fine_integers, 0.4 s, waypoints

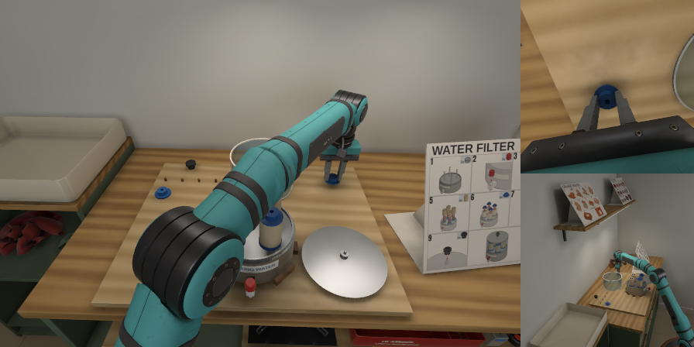R 664 -704 51, 0 0 -100, 23 97 0, 29. Camera 65 -326 573, 77 -19 -61, -23 -97 1
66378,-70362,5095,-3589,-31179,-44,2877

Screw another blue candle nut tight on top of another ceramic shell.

61631,-63074,11965,7224,-30523,-22,1877
